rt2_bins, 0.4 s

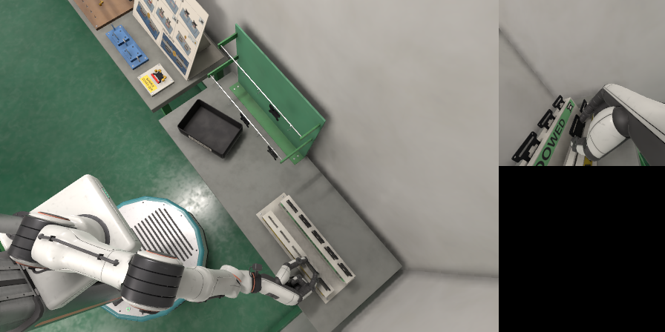R 575 -506 59, 90 -3 -44, -3 -100 0, 22, tips 20 36 177, 21 94 179, 9 63 94, -15 59 84, -31 58 77. Base. Camera 434 -340 1186, 18 22 -96, 79 -61 0

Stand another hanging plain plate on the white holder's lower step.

0 128 128 128 128 128 128 199 129 124 128 128 133 128 128 128 130 128 128 131 128 127 129 128 128 128
